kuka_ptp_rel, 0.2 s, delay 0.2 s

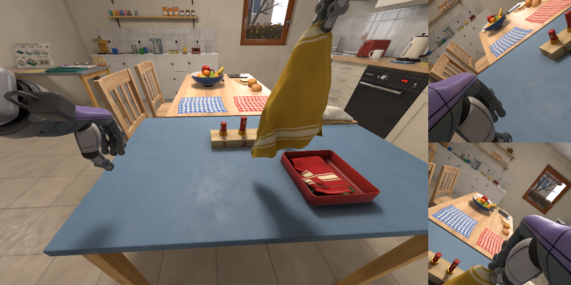R joints 160 49 -63 109 -103 103 -126, 517 -185 366, 31 0 -95, 95 0 31, 0, tips 13 34 126, 23 45 124, 5 47 125, -10 43 56. L joints 149 66 -82 138 74 -88 72, 473 189 143, 9 0 -100, -100 -1 -9, 25, tips 15 -27 124, 21 -67 125, 4 -67 125, -12 -67 122. Torso joints 202. Base. Camera 234 -4 338, 82 -4 -57, -5 -100 0

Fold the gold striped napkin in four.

R: PTP_REL {A1 0.30, A2 -4.58, A3 -1.05, A4 -0.88, A5 -1.18, A6 0.60, A7 3.39}
L: GRIP(25.8)
